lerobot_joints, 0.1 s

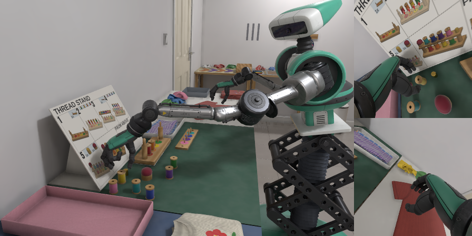R joints -9 48 16 144 28 -70 34, 451 -293 113, 27 -1 -96, 96 -5 27, 47, tips 14 16 124, 21 78 125, 4 78 125, -13 78 122, -28 80 110. L joints 76 40 -31 33 51 -57 -9, 701 524 67, 0 0 -100, -98 -18 0, 45, tips 15 -17 124, 24 -77 125, 6 -77 125, -10 -40 66, -21 -39 60. Torso joints 185. Base. Camera 331 1307 496, 21 -93 -30, -97 -22 1
{"right_j1.pos": -9.0, "right_j2.pos": 47.8, "right_j3.pos": 15.9, "right_j4.pos": 143.6, "right_j5.pos": 28.1, "right_j6.pos": -70.5, "right_j7.pos": 34.0, "right_grip.pos": 49, "right_thumb_x.pos": 14.4, "right_thumb_y.pos": 15.8, "right_thumb_z.pos": 124.3, "right_index_x.pos": 20.8, "right_index_y.pos": 77.6, "right_index_z.pos": 125.1, "right_middle_x.pos": 4.2, "right_middle_y.pos": 77.9, "right_middle_z.pos": 125.1, "right_ring_x.pos": -12.5, "right_ring_y.pos": 78.1, "right_ring_z.pos": 121.9, "right_little_x.pos": -27.8, "right_little_y.pos": 79.6, "right_little_z.pos": 109.6, "left_j1.pos": 76.0, "left_j2.pos": 39.8, "left_j3.pos": -31.4, "left_j4.pos": 33.4, "left_j5.pos": 50.8, "left_j6.pos": -57.1, "left_j7.pos": -9.4, "left_grip.pos": 47, "left_thumb_x.pos": 14.8, "left_thumb_y.pos": -16.7, "left_thumb_z.pos": 124.3, "left_index_x.pos": 23.6, "left_index_y.pos": -76.8, "left_index_z.pos": 125.1, "left_middle_x.pos": 6.4, "left_middle_y.pos": -76.5, "left_middle_z.pos": 125.1, "left_ring_x.pos": -9.7, "left_ring_y.pos": -40.1, "left_ring_z.pos": 66.3, "left_little_x.pos": -20.8, "left_little_y.pos": -39.3, "left_little_z.pos": 59.6, "t1.pos": 185.3, "forward.pos": 0.0, "left.pos": 0.0, "turn_left.pos": 0.0}

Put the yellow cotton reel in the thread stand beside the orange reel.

{"right_j1.pos": -9.0, "right_j2.pos": 47.8, "right_j3.pos": 15.9, "right_j4.pos": 143.6, "right_j5.pos": 28.1, "right_j6.pos": -70.5, "right_j7.pos": 34.0, "right_grip.pos": 49, "right_thumb_x.pos": 14.5, "right_thumb_y.pos": 15.6, "right_thumb_z.pos": 124.3, "right_index_x.pos": 20.8, "right_index_y.pos": 77.7, "right_index_z.pos": 125.1, "right_middle_x.pos": 4.2, "right_middle_y.pos": 77.9, "right_middle_z.pos": 125.0, "right_ring_x.pos": -12.5, "right_ring_y.pos": 78.7, "right_ring_z.pos": 121.9, "right_little_x.pos": -27.8, "right_little_y.pos": 79.4, "right_little_z.pos": 109.6, "left_j1.pos": 75.1, "left_j2.pos": 39.0, "left_j3.pos": -31.2, "left_j4.pos": 32.1, "left_j5.pos": 50.9, "left_j6.pos": -55.3, "left_j7.pos": -10.1, "left_grip.pos": 45, "left_thumb_x.pos": 14.8, "left_thumb_y.pos": -17.7, "left_thumb_z.pos": 124.3, "left_index_x.pos": 23.6, "left_index_y.pos": -75.3, "left_index_z.pos": 125.1, "left_middle_x.pos": 6.3, "left_middle_y.pos": -76.6, "left_middle_z.pos": 125.1, "left_ring_x.pos": -9.8, "left_ring_y.pos": -40.1, "left_ring_z.pos": 66.7, "left_little_x.pos": -21.4, "left_little_y.pos": -39.6, "left_little_z.pos": 59.0, "t1.pos": 185.3, "forward.pos": 0.0, "left.pos": -0.3, "turn_left.pos": 0.0}
